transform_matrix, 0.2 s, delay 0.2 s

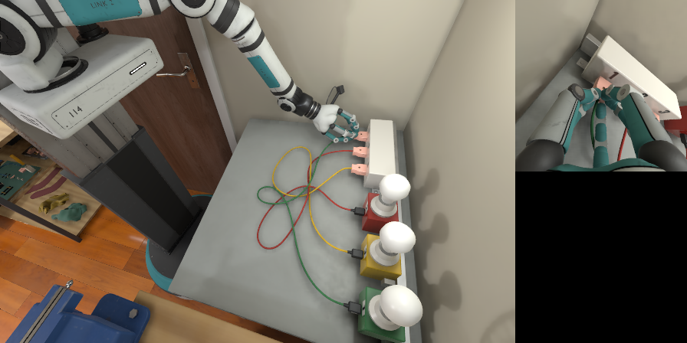R 667 455 47, 85 18 -50, 5 -96 -27, 13, tips 0 -12 145, 10 -3 144, 8 11 147, -11 14 146, -18 -6 147. Camera 743 -192 633, -40 48 -78, 86 48 -15
matrix: 0.526 0.052 0.849 0.667 -0.201 -0.962 0.183 0.455 0.827 -0.266 -0.496 0.047; gripper: 0.013; thumb: 0.000 -0.012 0.145; index: 0.010 -0.003 0.144; middle: 0.008 0.011 0.147; ring: -0.011 0.014 0.146; little: -0.018 -0.006 0.147

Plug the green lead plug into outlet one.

matrix: 0.514 0.052 0.856 0.659 -0.208 -0.961 0.183 0.452 0.832 -0.272 -0.483 0.056; gripper: 0.034; thumb: 0.000 -0.026 0.146; index: 0.025 -0.008 0.147; middle: 0.016 0.021 0.146; ring: -0.016 0.022 0.147; little: -0.026 -0.008 0.147
